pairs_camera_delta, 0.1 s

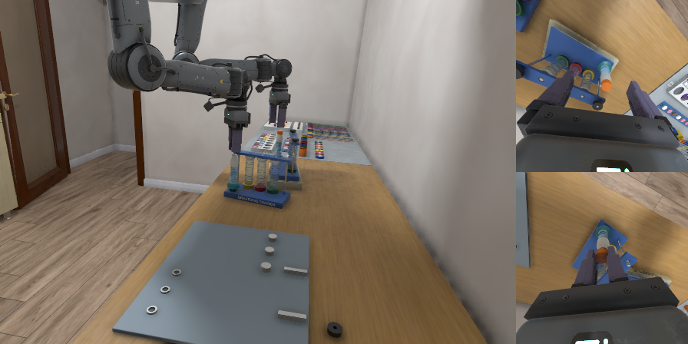R -76 -82 1045, -5 95 31, -40 -30 86, 22. L 76 -203 1292, -6 95 32, -27 -32 91, 94. Base. Camera 428, 6 -95 -31

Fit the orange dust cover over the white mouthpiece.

R: position x=+0 y=+1 z=+2 rotation rx=+0.3 ry=+0.1 rz=+0.0 grip=-22 | L: position x=+0 y=+0 z=+0 | base forward=+0 left=+0 turn_left=+0.0
